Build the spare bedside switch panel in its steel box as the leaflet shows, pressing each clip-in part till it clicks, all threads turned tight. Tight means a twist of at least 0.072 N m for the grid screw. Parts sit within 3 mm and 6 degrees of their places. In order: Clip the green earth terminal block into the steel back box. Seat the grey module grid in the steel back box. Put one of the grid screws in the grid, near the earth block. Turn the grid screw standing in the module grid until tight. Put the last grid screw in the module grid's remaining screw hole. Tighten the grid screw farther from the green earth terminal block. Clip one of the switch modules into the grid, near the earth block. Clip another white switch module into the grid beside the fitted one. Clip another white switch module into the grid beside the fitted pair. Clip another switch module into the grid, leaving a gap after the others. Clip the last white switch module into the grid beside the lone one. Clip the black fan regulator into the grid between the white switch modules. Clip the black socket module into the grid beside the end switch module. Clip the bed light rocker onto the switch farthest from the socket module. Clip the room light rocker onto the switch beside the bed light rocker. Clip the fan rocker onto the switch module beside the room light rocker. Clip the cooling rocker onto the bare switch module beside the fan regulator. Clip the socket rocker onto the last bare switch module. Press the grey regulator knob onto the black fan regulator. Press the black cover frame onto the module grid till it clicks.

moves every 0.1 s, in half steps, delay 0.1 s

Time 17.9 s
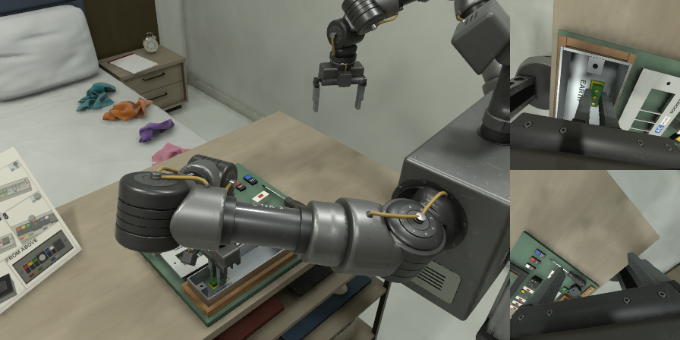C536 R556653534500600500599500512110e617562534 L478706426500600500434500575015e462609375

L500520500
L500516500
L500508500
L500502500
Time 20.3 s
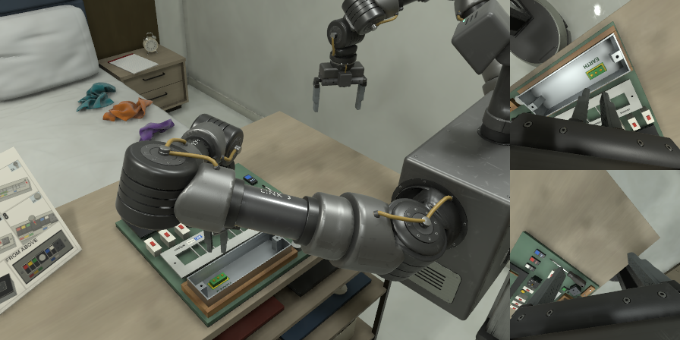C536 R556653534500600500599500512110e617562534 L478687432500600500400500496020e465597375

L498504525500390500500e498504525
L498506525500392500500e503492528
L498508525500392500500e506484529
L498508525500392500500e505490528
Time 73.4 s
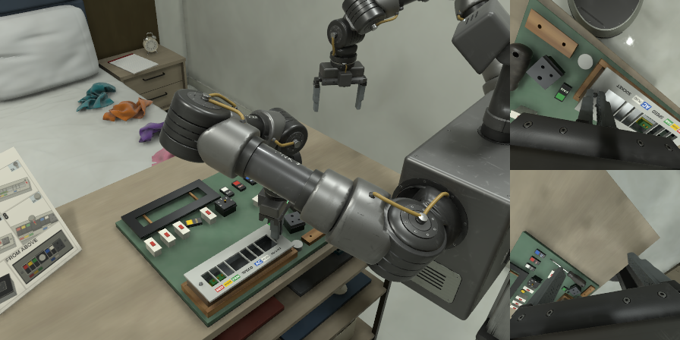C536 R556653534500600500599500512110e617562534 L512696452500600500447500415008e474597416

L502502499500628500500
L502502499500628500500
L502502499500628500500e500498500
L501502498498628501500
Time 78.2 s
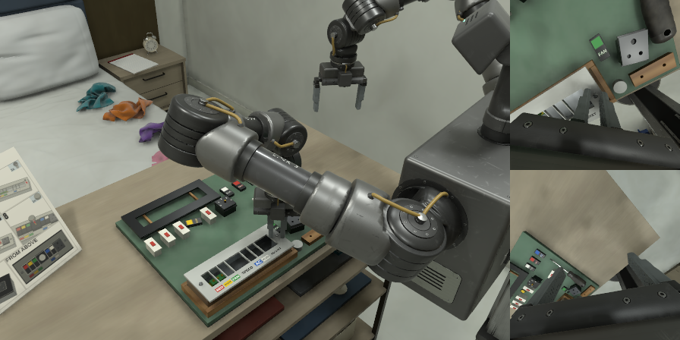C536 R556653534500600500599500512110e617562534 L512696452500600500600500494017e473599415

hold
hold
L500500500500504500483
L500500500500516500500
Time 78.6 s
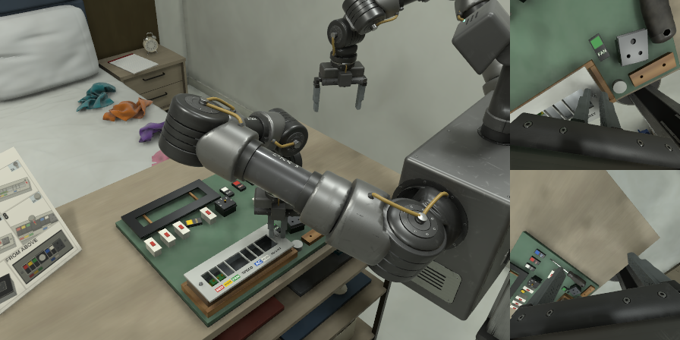C536 R556653534500600500599500512110e617562534 L512696452500600500600500494017e473599415

L500500500500556500500e500496500
L500500500500598500500
L500500500500622500500e502492501
L500500500500628500500
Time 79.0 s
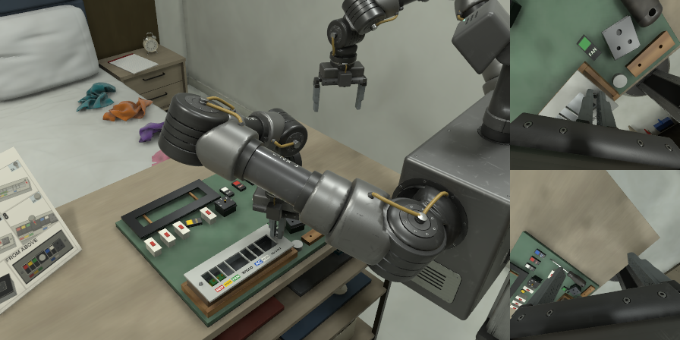C536 R556653534500600500599500512110e617562534 L512696452500600500591500459008e473599415

L500500500500628500500
L500500500500628500500
L500500500500628500500e502494501
L500500500500628500500
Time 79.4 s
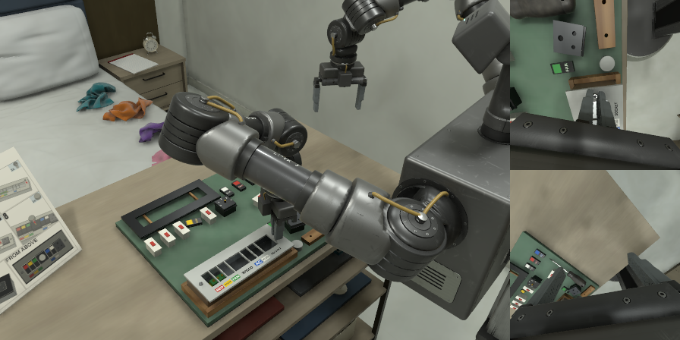C536 R556653534500600500599500512110e617562534 L512696452500600500536500407008e473598415

L500500500501628502500
L500500500500628500500e502496501
L500500500500628500500
L500500500500630500500
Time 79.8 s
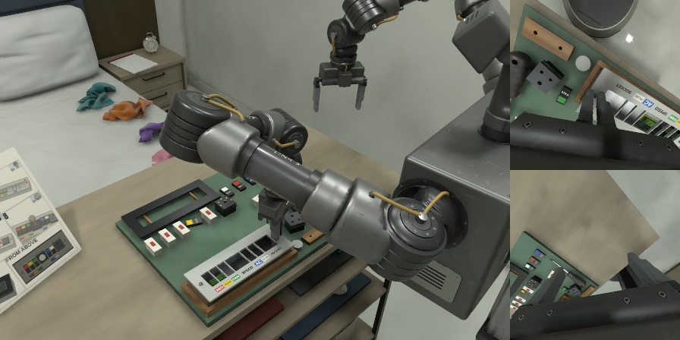C536 R556653534500600500599500512110e617562534 L512696452500600500441500419008e473597416

L500500500500628500500e500496500
L500500500500628500500
L500500500500628500500
L500500500500628500500e502494499
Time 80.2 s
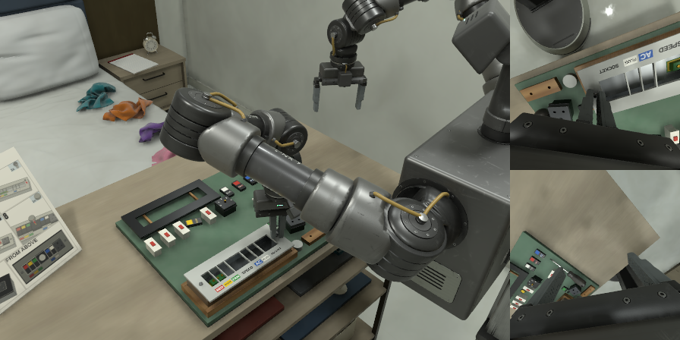C536 R556653534500600500599500512110e617562534 L512696452500600500400500496008e474597416

L500500500500628500500
L500500500500628500500
L500500500500628500500e500496500
L500500500500630500500
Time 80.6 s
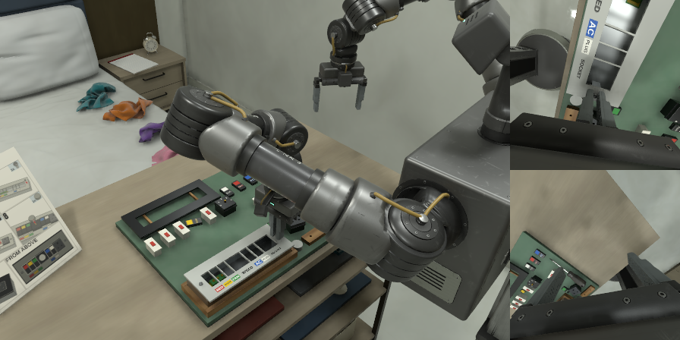C536 R556653534500600500599500512110e617562534 L512696452500600500435500576008e474596416

L500500500500630500500
L500500500500628500500e502496499
L500500500500628500500
L500500500500620500500
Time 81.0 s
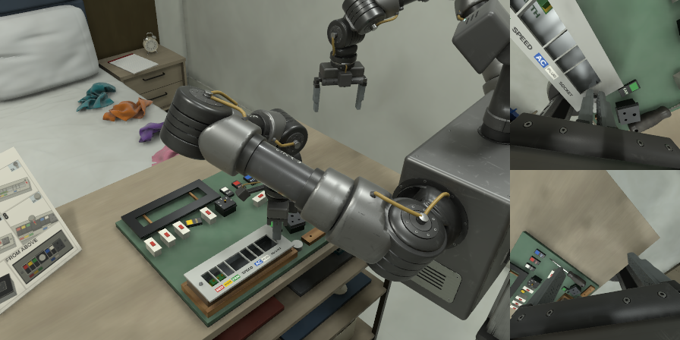C536 R556653534500600500599500512110e617562534 L512696452500600500519500598008e474596416

L500500500500578500500
L500500500500534500500
hold
hold
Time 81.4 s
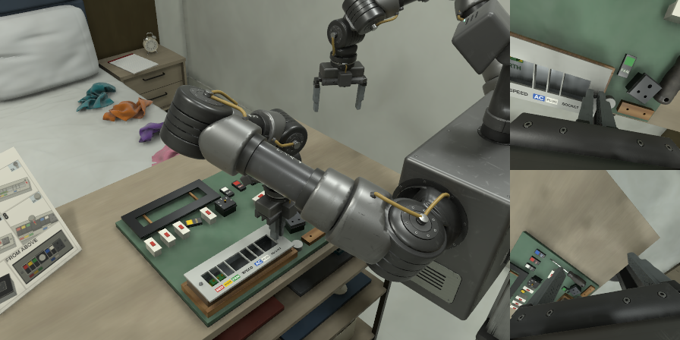C536 R556653534500600500599500512110e617562534 L512696452500600500569500572008e474596416

L500498500500496500510
L500498500500484500509
L500498500500448500500e502494501
L502498499500408500500
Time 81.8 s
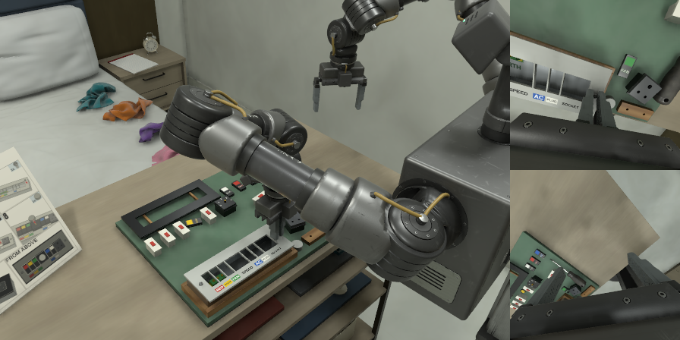C536 R556653534500600500599500512110e617562534 L512696452500600500566500575013e474596416

L502500499500386500500
L499500498500382500500e500502500
L500500500500380500500
L500500500500382500500
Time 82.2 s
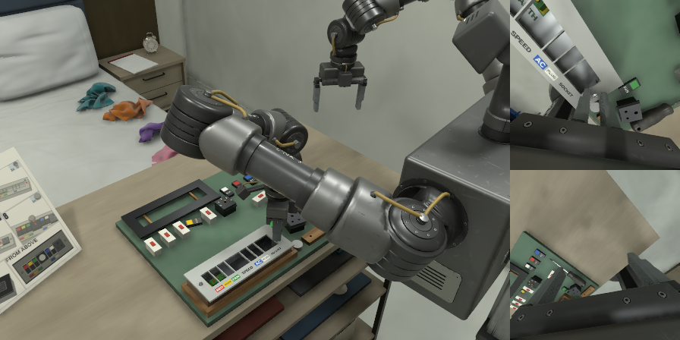C536 R556653534500600500599500512110e617562534 L512696452500600500502500600017e474596416

L502500499500382500500e498502499
L500500500500380500500
L500500500500380500500
L500500500500382500500e498502499
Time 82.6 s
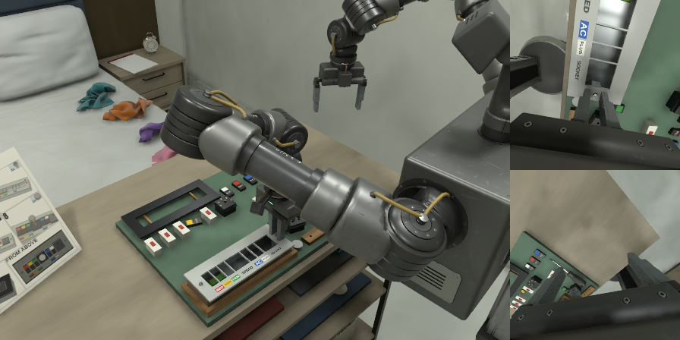C536 R556653534500600500599500512110e617562534 L512696452500600500427500569017e474596416

L499500498500382500500
L499500498500382500500
L500500500500380500500e500500500
L500500500500382500500
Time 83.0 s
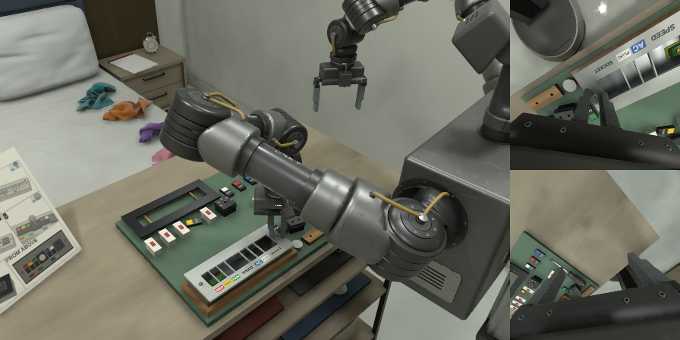C536 R556653534500600500599500512110e617562534 L512696452500600500400500493017e474597415

L500498500500382500500
L502500499500382500500
L500500500500382500500e500500500
L500500500500380500500
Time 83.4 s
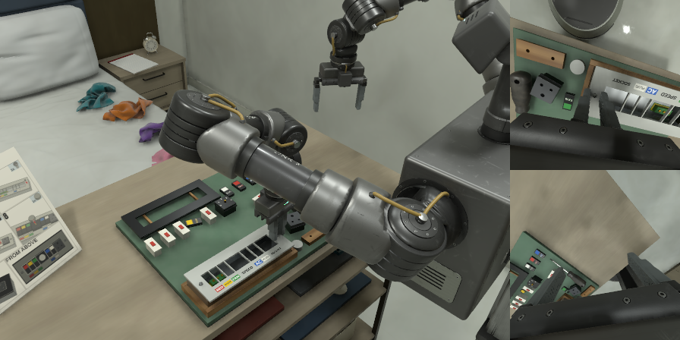C536 R556653534500600500599500512110e617562534 L512696452500600500438500422017e473598415

L500498500500380500500
L502500499500382500500e500502500
L500500500500382500500
L500500500500382500500
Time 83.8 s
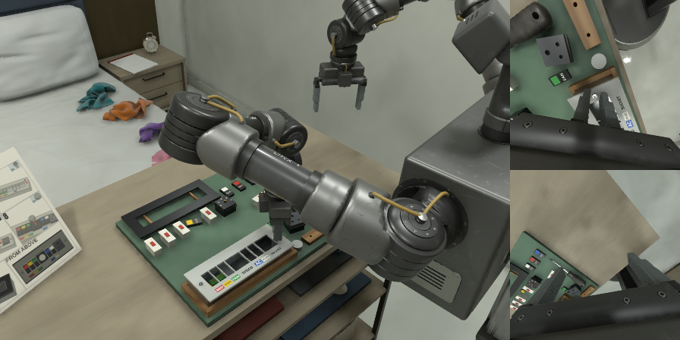C536 R556653534500600500599500512110e617562534 L512696452500600500516500401017e473598415

L500500500500380500500e501500502
L500500500500380500500
L500498500500382500500
L500500500500388500500
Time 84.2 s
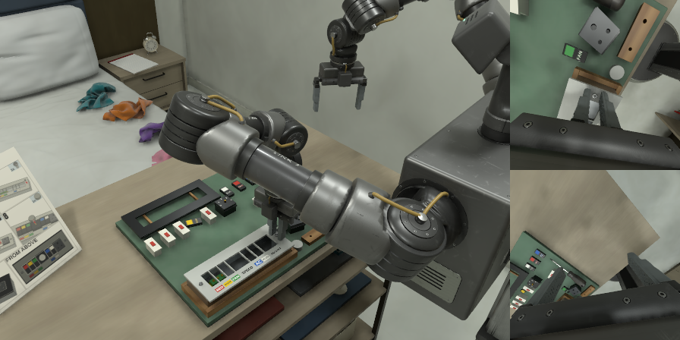C536 R556653534500600500599500512110e617562534 L512696452500600500583500445017e473598415

L500500500500428500500
hold
hold
L500500500500500500500
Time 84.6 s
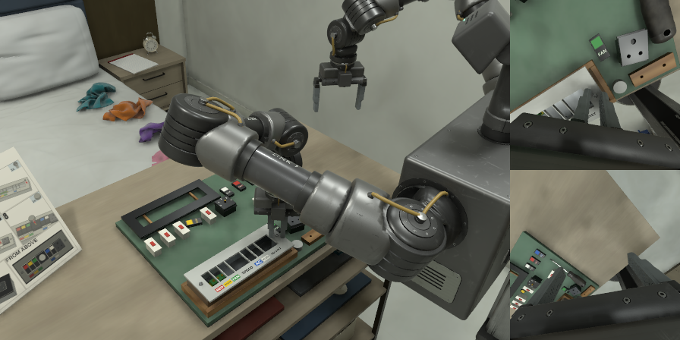C536 R556653534500600500599500512110e617562534 L512696452500600500600500494017e473599415

hold
hold
L499500498500504500483
L501500498500516500500e502494499
L502500499500556500500
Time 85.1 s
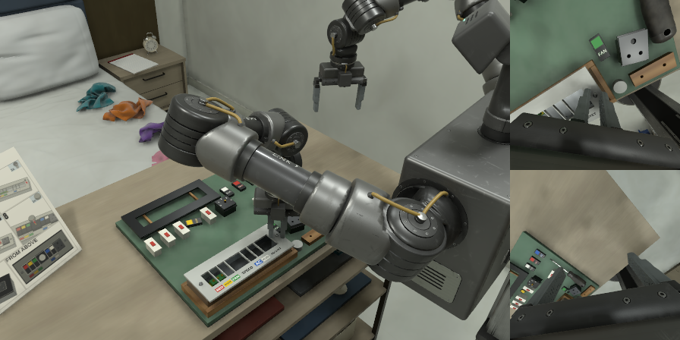C536 R556653534500600500599500512110e617562534 L512696452500600500600500494017e473599415

L501500502500598500500
L501500502500622500500e502496501
L501500502500628500500
L502500501500630500500
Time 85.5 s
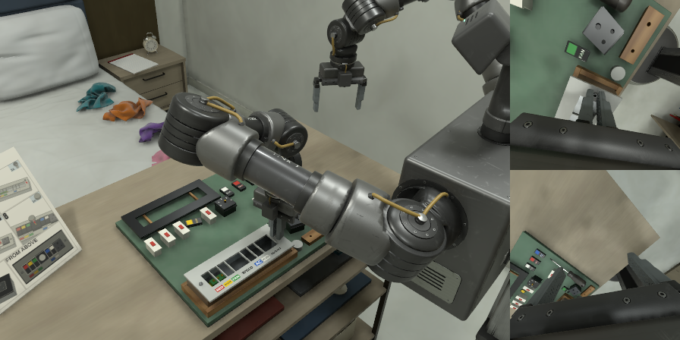C536 R556653534500600500599500512110e617562534 L512696452500600500574500433008e473599415

L502500499500630500500e502496501
L502500499500630500500
L502500499500628500500
L502500499500628500500e502496501
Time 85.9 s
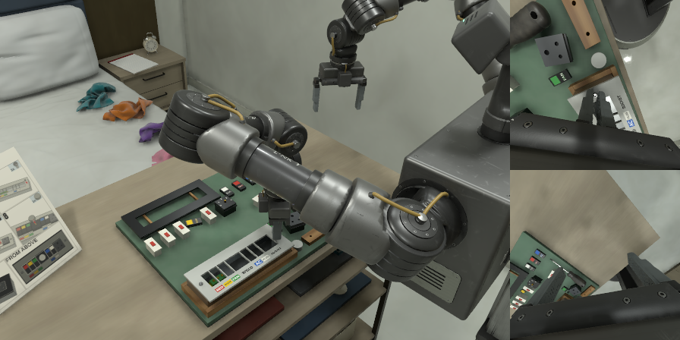C536 R556653534500600500599500512110e617562534 L512696452500600500492500400008e473598415

L502500499500628500500
L502500499500628500500
L501500498500628500500
L501500498500628500500e502492499
